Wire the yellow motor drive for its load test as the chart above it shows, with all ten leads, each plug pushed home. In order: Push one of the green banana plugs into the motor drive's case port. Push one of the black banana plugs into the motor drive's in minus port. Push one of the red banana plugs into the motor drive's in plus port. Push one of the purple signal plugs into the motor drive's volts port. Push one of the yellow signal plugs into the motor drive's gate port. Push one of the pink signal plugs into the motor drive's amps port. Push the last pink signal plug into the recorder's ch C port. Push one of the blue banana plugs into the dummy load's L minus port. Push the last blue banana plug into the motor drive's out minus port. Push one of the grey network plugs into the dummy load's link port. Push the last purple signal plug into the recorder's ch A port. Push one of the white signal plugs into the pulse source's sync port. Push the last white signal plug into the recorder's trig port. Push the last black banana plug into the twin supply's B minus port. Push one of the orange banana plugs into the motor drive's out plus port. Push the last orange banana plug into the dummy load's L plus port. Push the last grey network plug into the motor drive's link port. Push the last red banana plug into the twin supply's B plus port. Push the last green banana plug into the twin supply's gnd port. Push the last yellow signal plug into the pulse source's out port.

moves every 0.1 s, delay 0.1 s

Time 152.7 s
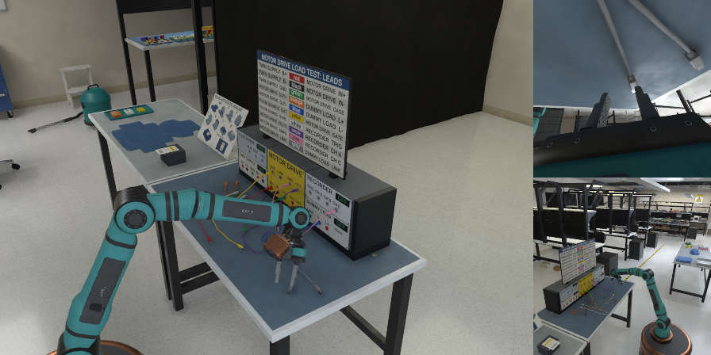C527 R510764555481582446595500468044

R513484495
R510489496
hold
R502496499
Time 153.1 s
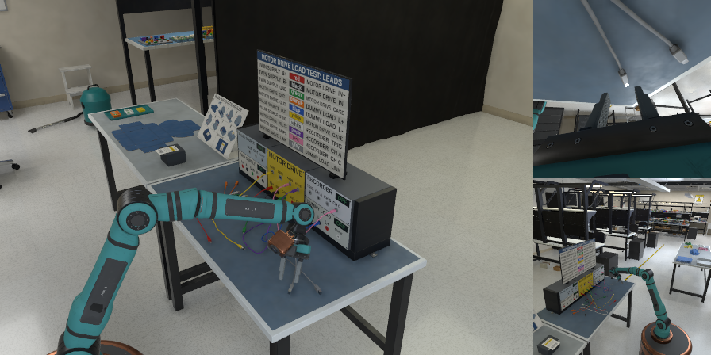C527 R513759553481582446595501468044

R500497500500499499500
R499498500
hold
R498498500500500500500
